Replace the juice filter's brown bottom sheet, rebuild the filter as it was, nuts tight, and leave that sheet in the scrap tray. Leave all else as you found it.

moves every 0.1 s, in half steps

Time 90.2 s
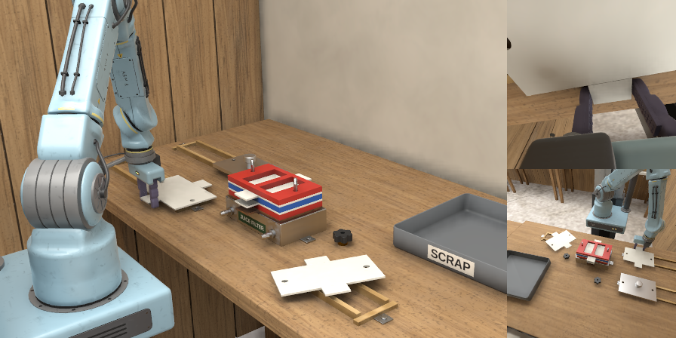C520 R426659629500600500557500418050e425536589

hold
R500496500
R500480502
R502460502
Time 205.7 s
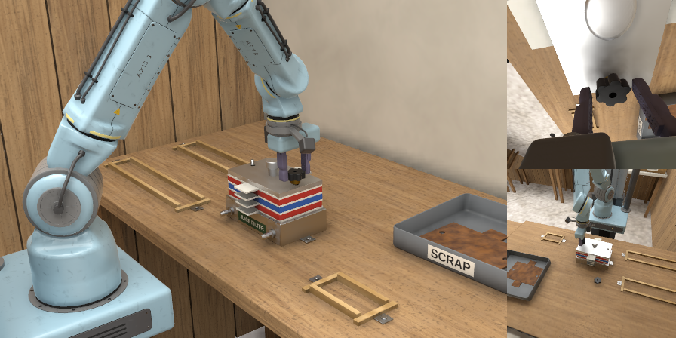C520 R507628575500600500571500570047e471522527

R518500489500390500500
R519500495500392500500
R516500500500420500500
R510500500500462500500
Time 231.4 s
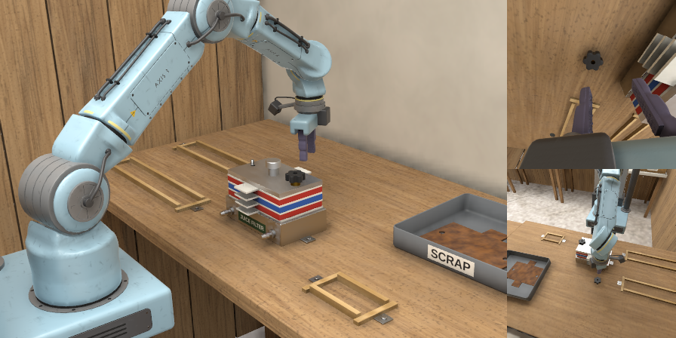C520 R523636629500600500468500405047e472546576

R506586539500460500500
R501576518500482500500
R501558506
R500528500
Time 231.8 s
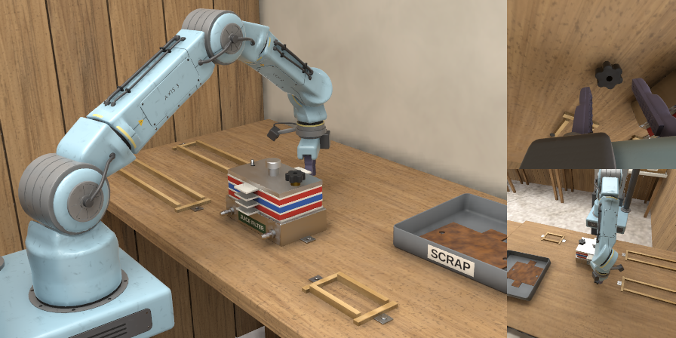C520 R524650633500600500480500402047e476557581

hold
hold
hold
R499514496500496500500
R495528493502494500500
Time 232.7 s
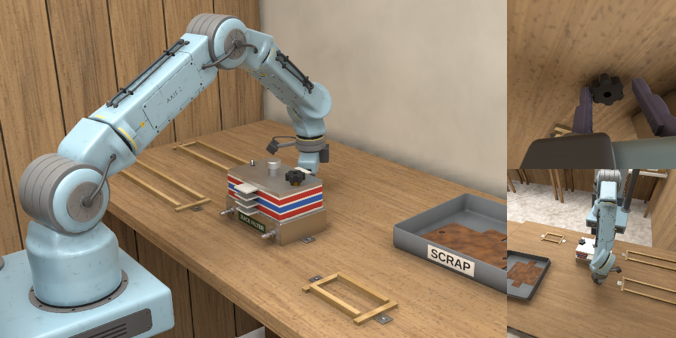C520 R523657632500600501483501401047e478560582

hold
hold
R500500500498500500460
R500500500500500500460
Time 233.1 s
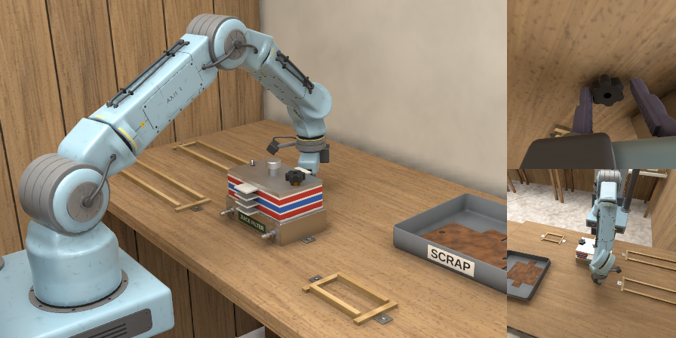C520 R523657632500600500483500401040e478560582

R498500502500500500460
R500500500500500500464
hold
hold
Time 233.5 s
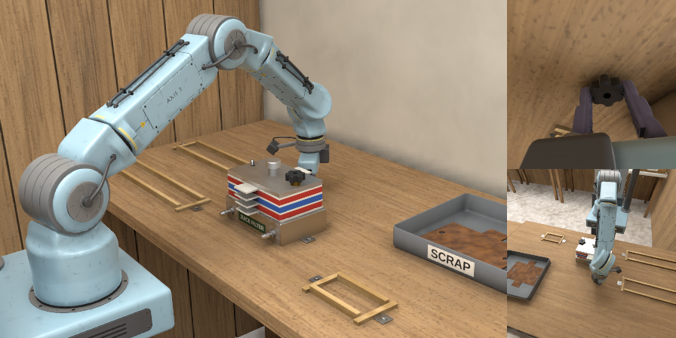C520 R523657632500600500483500401035e478560582

R500492500
R500460500
R496428497500492500500e491460478
R486430488500456500500
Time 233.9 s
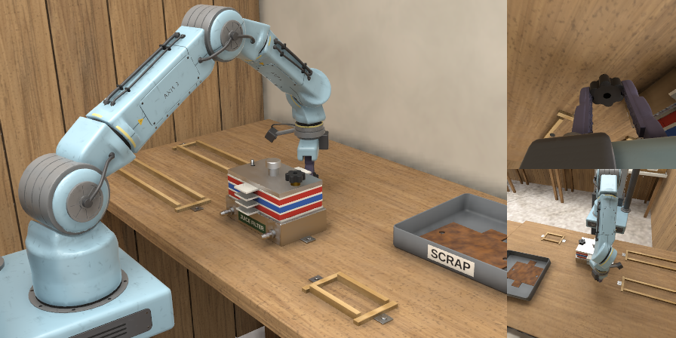C520 R522647631500600501489501401035e477555579

R473450478498418500500
R466462472498398500500
R466464470500394500500
R466466470500394500500
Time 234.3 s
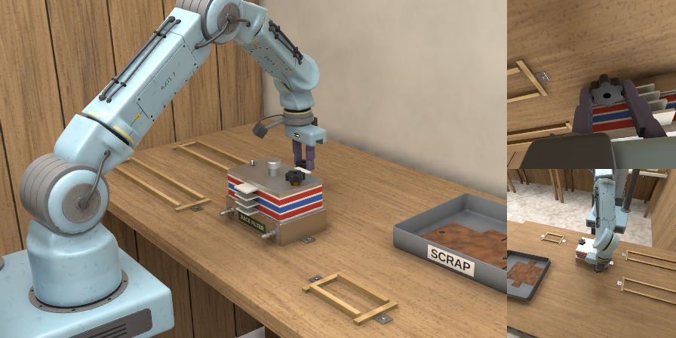C520 R516639626500600500553500415035e476545570

R466466472498394500500
R464466472498390500500
R464468470500390500500
R464470470500394502500
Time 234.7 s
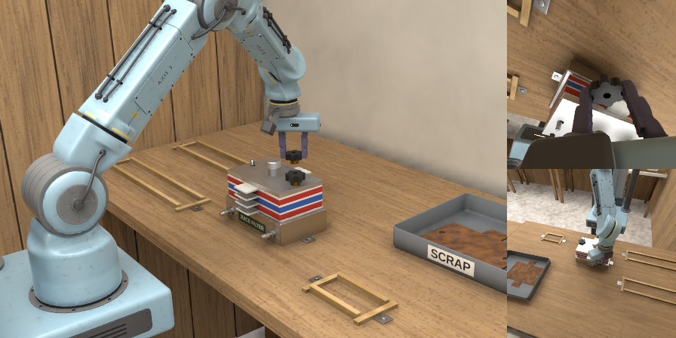C520 R509632619500600500598500481035e475537559

R466470472500394500500
R466470472500392500500e502476450
R464470470500390500500e502476448
R466472470498392500500e499478453
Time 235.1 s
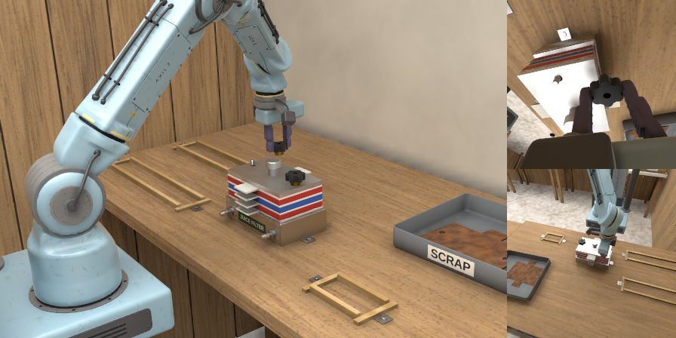C520 R500625612500600500575500566035e475531549

R464472470498392500500
R464476470500392500500
R468480473500396502500
R471490477500410502500
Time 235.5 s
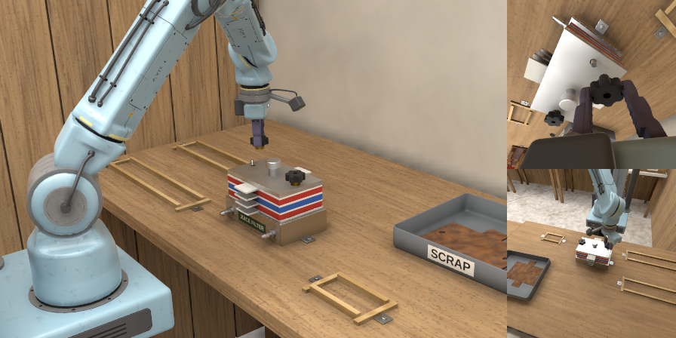C520 R493620606500600500506500600035e474527539

R478500482500436500500
R489502490500466500500
hold
hold
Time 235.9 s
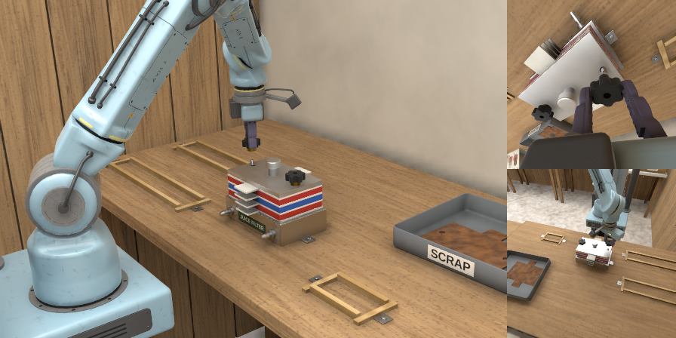C520 R491620604500600500484500599035e475526536

hold
R500518502
R499534504
R499534504
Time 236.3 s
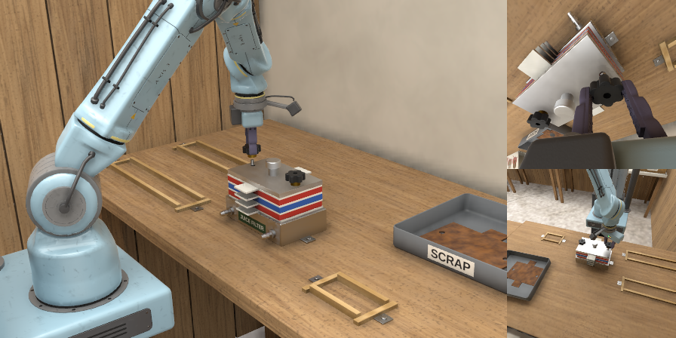C520 R490625605500600500484500599035e476528538

R500524500
R500516498
R500512498500506500500
R494508499500542500500
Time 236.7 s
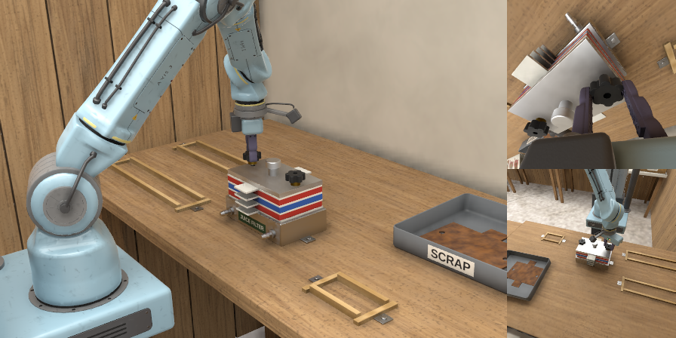C520 R490628605500600500486500599035e478529539

R488504500500584500500
R486504502500602500500
R485504506500606500500
R487504508500610500500
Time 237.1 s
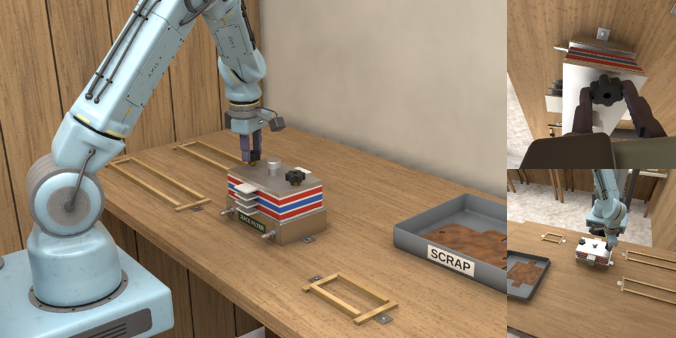C520 R487628606500600500560500580035e471526544

R488504510500610500500e472492524
R490504513500612500500e474494526
R494504515500612500500e473494528
R498504516502612500500
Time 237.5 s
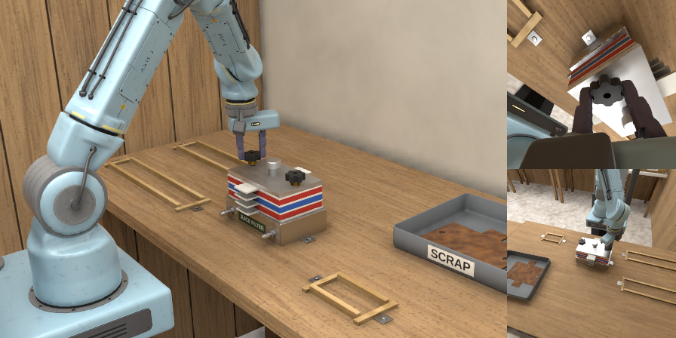C520 R486628608500600500598500519035e465524550

R500504516502614500500
R504504515502616500500
R508502513502616500500
R510502512502618500500
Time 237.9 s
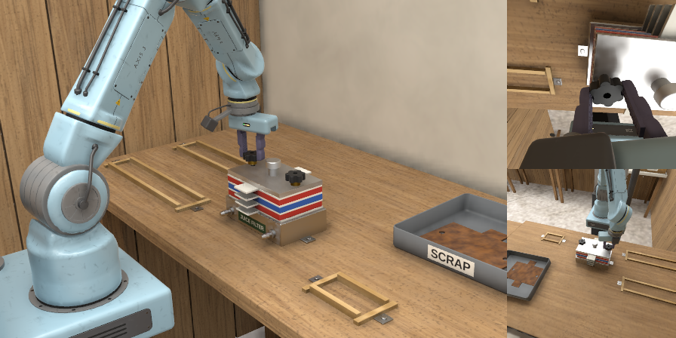C520 R486628612500600500580500440035e460524556

R513502510502620500500
R515502506502620500500
R516502502502618500500
R516502498502618500500
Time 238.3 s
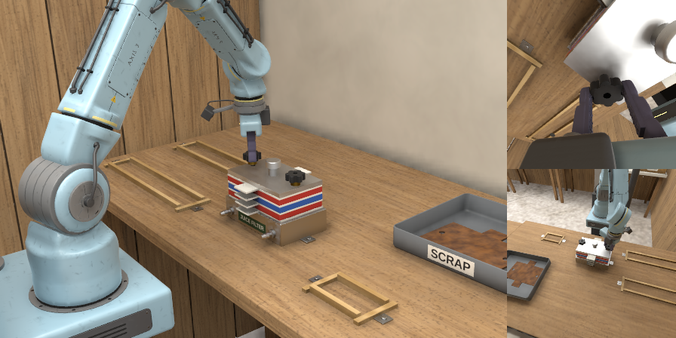C520 R490628613500600500494500400035e455525562

R517502495502618500500
R515502492502620498500
R512502488502618498500
R510502485502618498500e480500513
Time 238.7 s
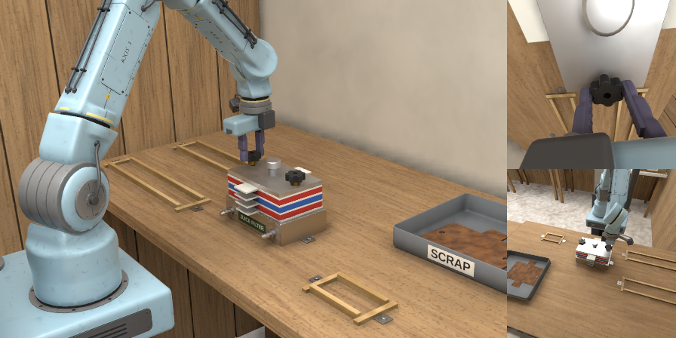C520 R493628612500600499419499441035e450525567

R507502483502620498500
R503502482502616498500
R499500482502618498500
R498500486502596498500
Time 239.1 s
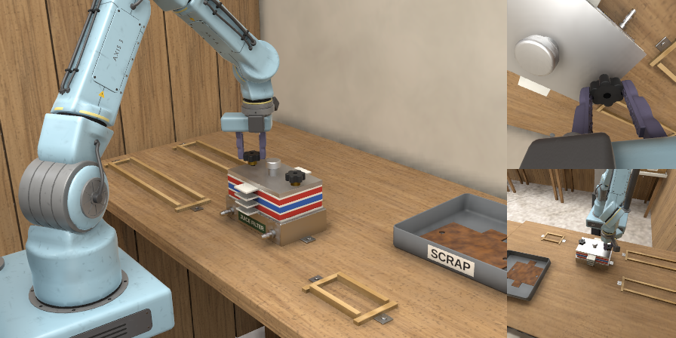C520 R494628608499600500403499523035e445525570

R497500491500552498500
hold
hold
R504500499500496498512
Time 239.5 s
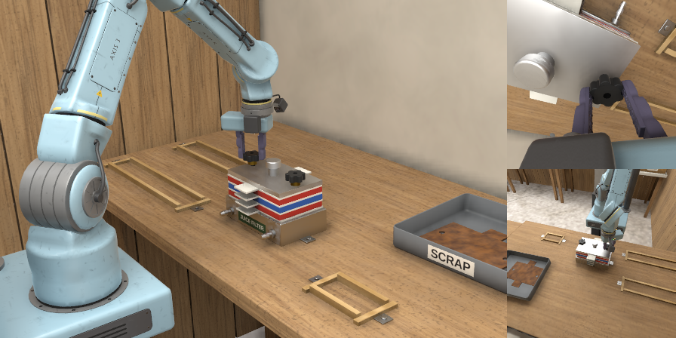C520 R494628607499600500406499535035e443526571

R508498499500484498500
R509498507500446498500
R505500517500406500500
R501500520498390500500
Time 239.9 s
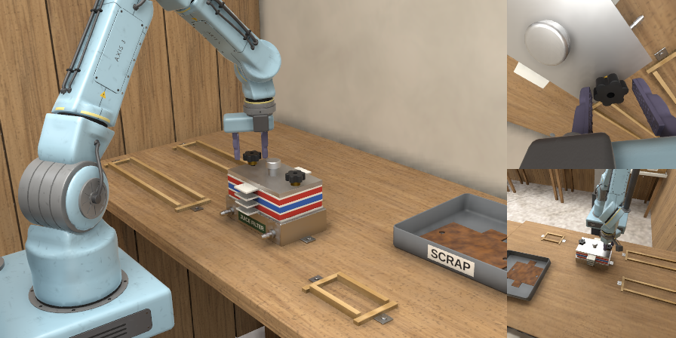C520 R495628610500600500401500486047e447526569

R497500522498386500500
R488500522500386500500
R485502518500386500500
R482500513500384500500
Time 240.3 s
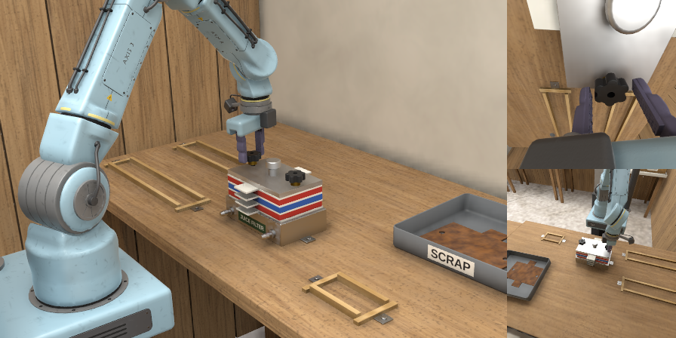C520 R493628613500600500437500422047e452526566

R480500511500384500500
R479500505500386500500e522496475
R476500500498386500500e522496473
R477500494498386500500e518494474
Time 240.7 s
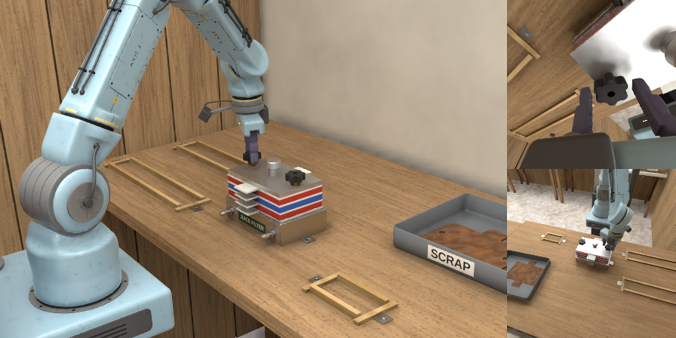C520 R489628615500600500519500402047e456525561

R479500491500384500500
R482500485500384500500
R487500482500386500500
R489500480500386500500
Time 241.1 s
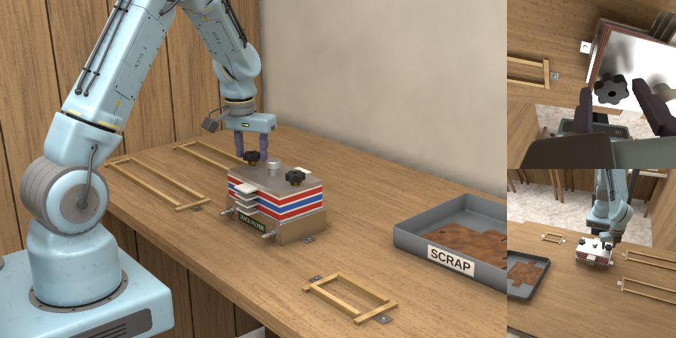C520 R485628611500600500592500461047e460524555

R493500479500388500500
R499500478500390500500
R503500478500390500500
R507502479500390500500
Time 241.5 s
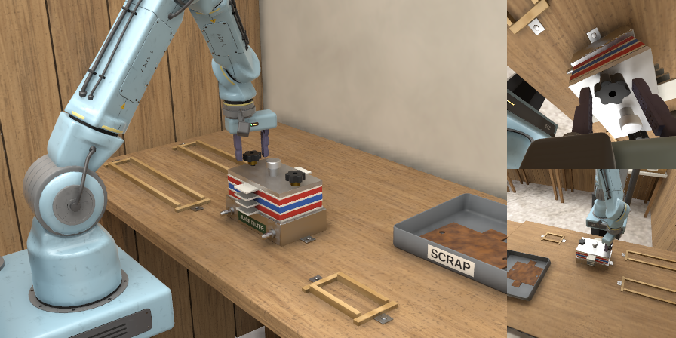C520 R484628607500600500594500533047e465524548

R511500481500390498500
R517500484500392498500
R518502489498396500500
R519502495498398500500
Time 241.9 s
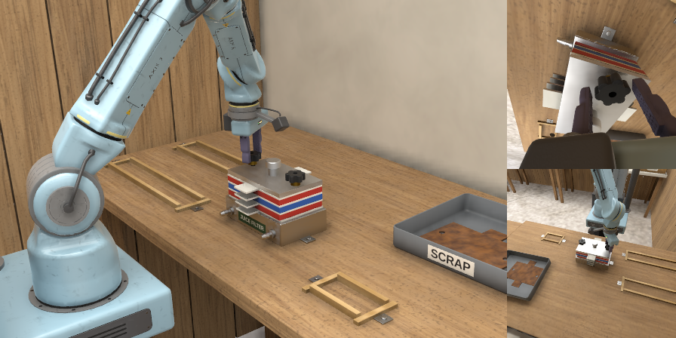C520 R488628604500600500532500595047e472526542

R518500501500398500500e542524478
R516500504500416500500
R510500504500456500500
R502500502500488500500
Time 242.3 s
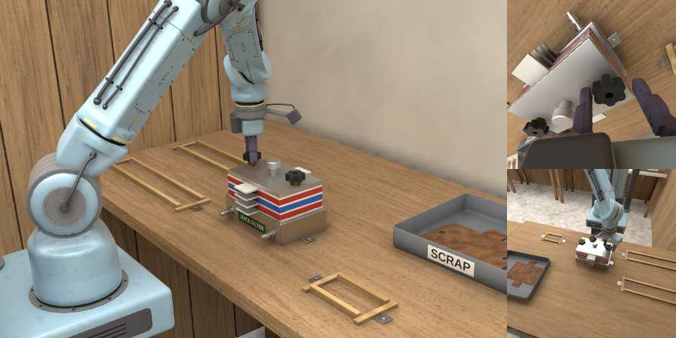C520 R491628604500600500484500599047e478529539

hold
hold
hold
R500500500500500500460
R500500500500500500460
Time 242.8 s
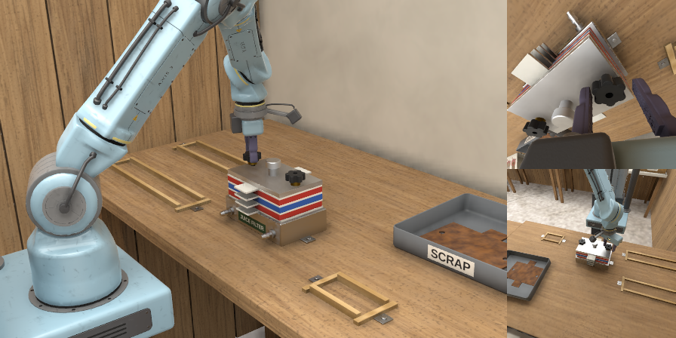C520 R491628604500600500484500599047e478530539

R500500500500500500460
R500500500500500500461
hold
hold
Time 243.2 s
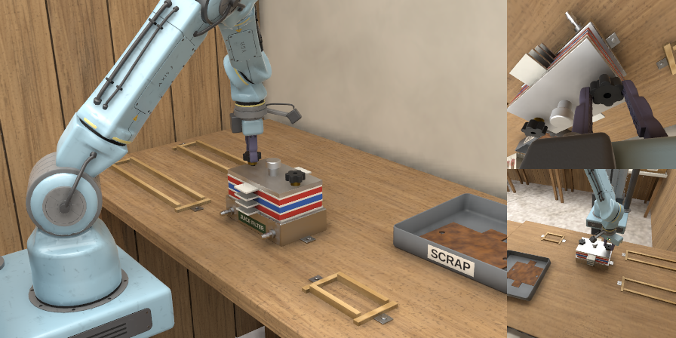C520 R491628605500600500484500599035e478530539

R499500496500506500500
R492500497500540500500
R486500500500580502500
R484500502500602502500
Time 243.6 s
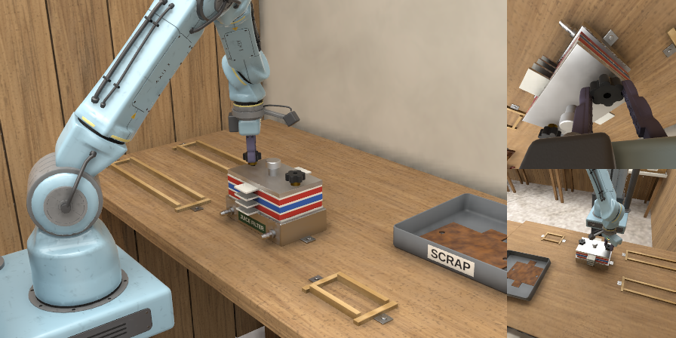C520 R489628605500600500513500599035e476528541

R483500505500608500500
R485500508500610500500
R488500510502608502500
R490500513502612500500
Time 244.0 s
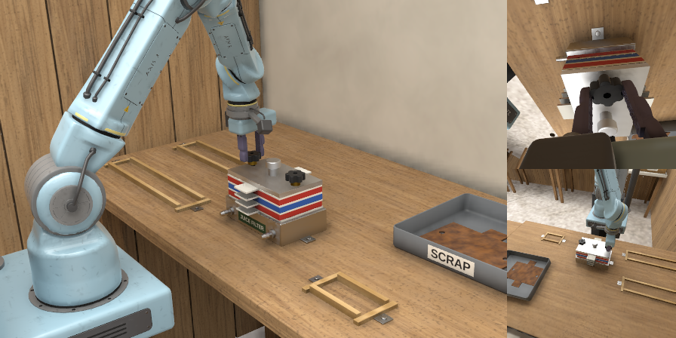C520 R486628606500600500581500559035e468525547

R494500515502610500500
R496500516502612500500
R500500516502614500500
R503500517502616500500
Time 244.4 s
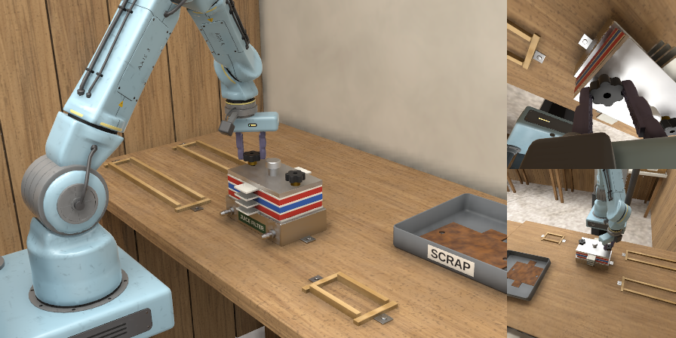C520 R486628610500600500598500480035e462524553

R508500515502618500500
R510500512502616500500e482502522
R513500510502616500500e484502522
R515500506502618498500e481502521
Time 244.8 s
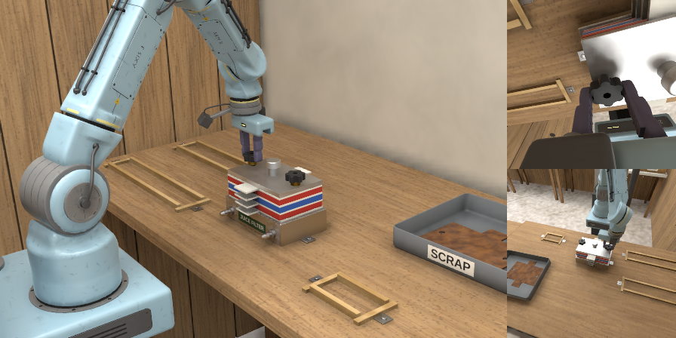C520 R487628613500600499557500418035e458524559

R518500503502618498500
R516500498502616498500
R517500495502616498500
R515500492502616498500
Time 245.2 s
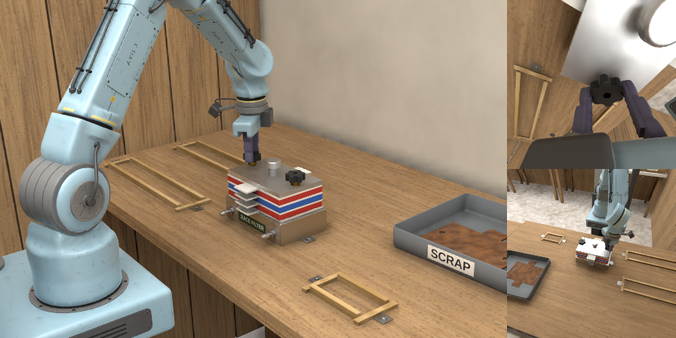C520 R492629613500600499463499407035e453525564

R514500488502616498500
R510500485502614498500
R507498483502616498500
R505498483502616498500
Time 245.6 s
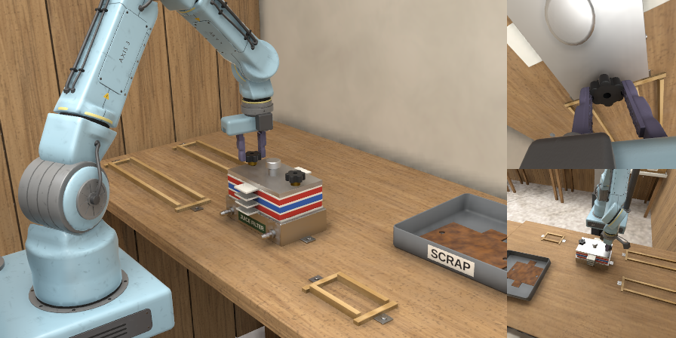C520 R494629611499600500409499459035e448525568

R501498482502616498500
R498498484500598498500
R498498490500556498500
hold
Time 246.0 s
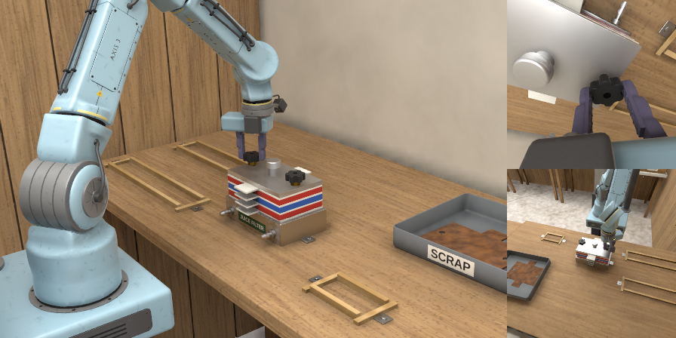C520 R494629608499600500406499533035e443526571

hold
R504498499500494498512
R508498499500482498500
R509500507500444498500
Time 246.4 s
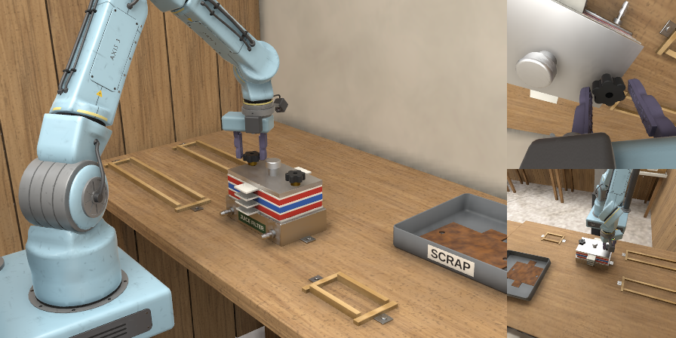C520 R495629607500600500406500534043e444526571

R505502517500406500500
R501500520498390500500
R495500521498386500500e531500481
R488500522500384500500
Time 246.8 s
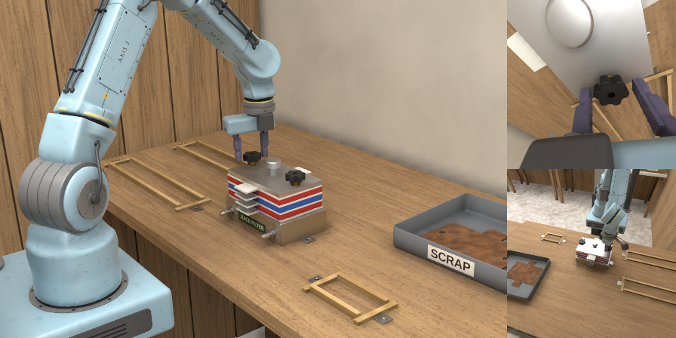C520 R495629611500600500410500456047e450526568

R487500518500384500500
R482500513500386500500
R478500509500388500500
R479500505500386500500
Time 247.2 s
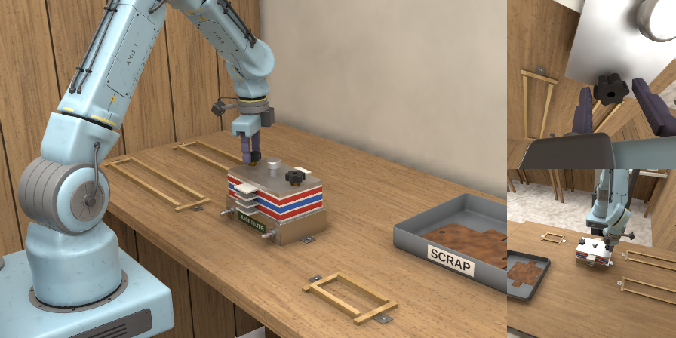C520 R491628614500600500476500403047e454525563

R478500501498386500500
R479500495498386500500
R479500491500384500500
R482502485500388500500
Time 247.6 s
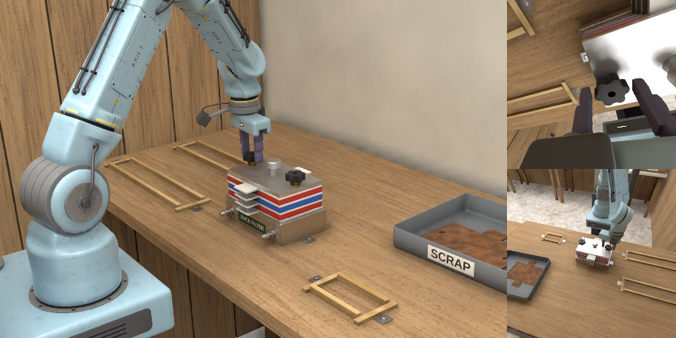C520 R487628614500600500559500419047e458524559

R484500483500386500500
R489500480500386500500
R493500477500384498500
R499500478500388498500
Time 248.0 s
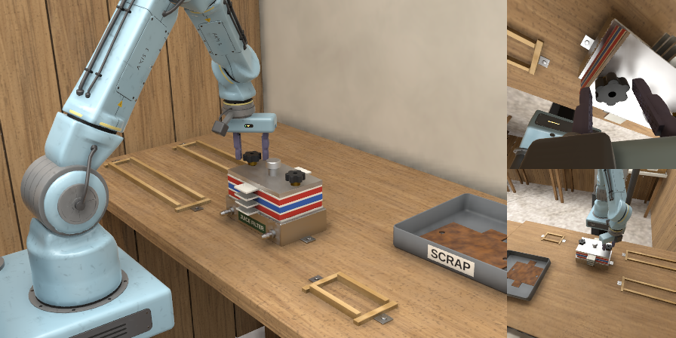C520 R484629609500600500600500491047e462524552

R503500478498388500500
R507500479498390500500e536508465
R511500481500392500500
R515500484500396500500
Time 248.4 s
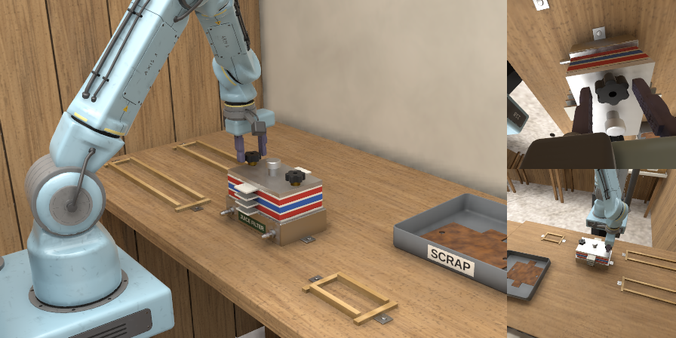C520 R486628605500600500573500568047e469525544

R518502489500396500500
R519500495500394500500
R520500501498396500500
R516500504498416500500
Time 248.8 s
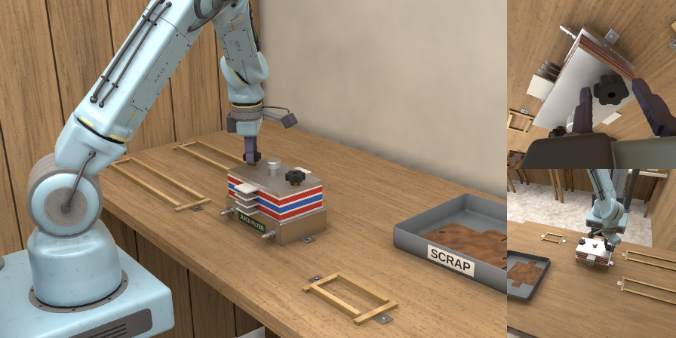C520 R489628604500600500503500600047e476528540

R510502504500458500500
hold
R500500500500498500500
hold
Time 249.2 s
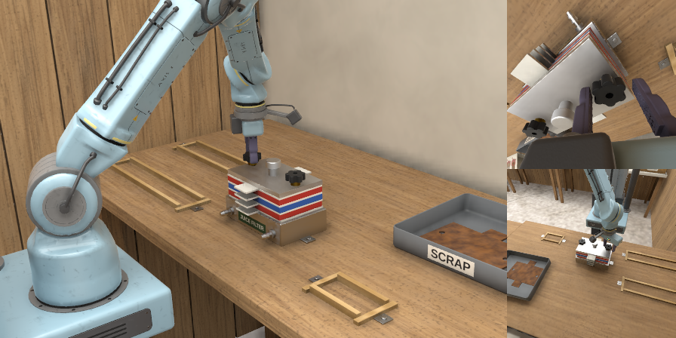C520 R491629604500600500484500599047e478530539

hold
R500500500500502500460
R500500500500502500460
R500500500500500500460
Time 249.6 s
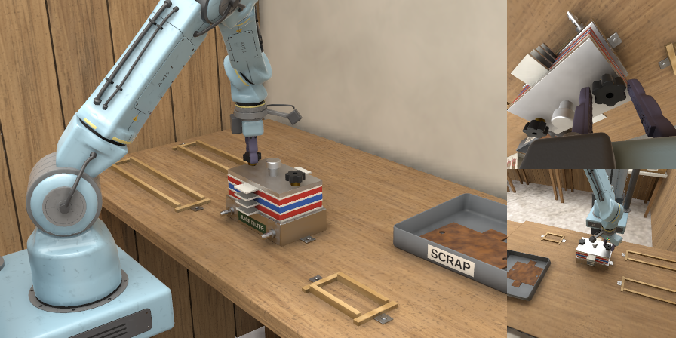C520 R491629604500600500484500599038e478530539

R500500500500500500462
hold
hold
R496500497500520500500
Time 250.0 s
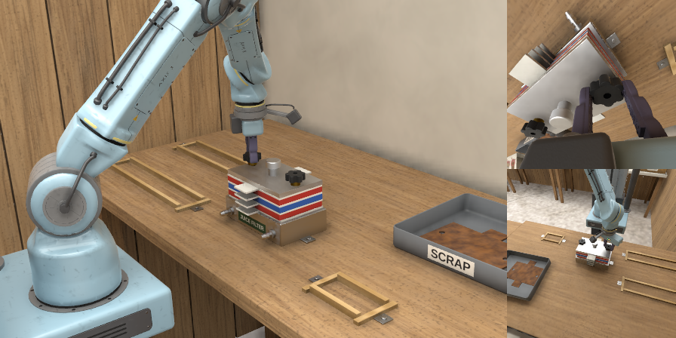C520 R491629605500600500484500599035e478530539

R490500498500562500500
R486500500500594502500
R483500503500604502500
R485500506502606500500
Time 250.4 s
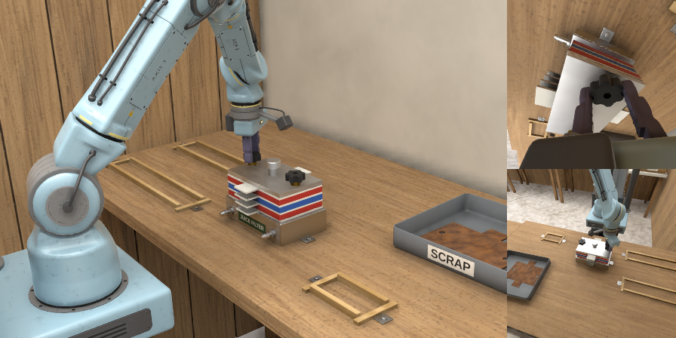C520 R488629605500600500542500591035e473527543

R486500510502608500500
R488500512502612500500
R492500513502610500500
R496500516502610500500
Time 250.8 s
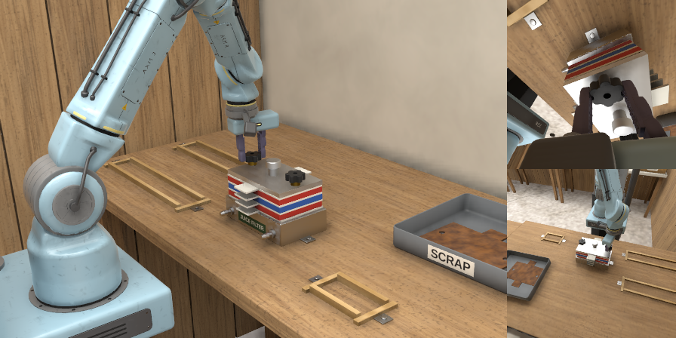C520 R486629608500600500595500531035e466524549

R498500516502612500500e478498525
R502500516502616500500
R506500515502618500500
R508500513502614500500
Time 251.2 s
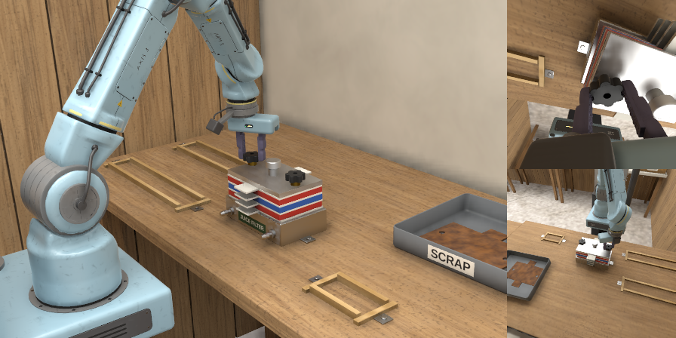C520 R486629611500600500586500449035e461524555

R512500512502616500500
R515498508502618500500
R516498504502618498500
R516498500502616498500
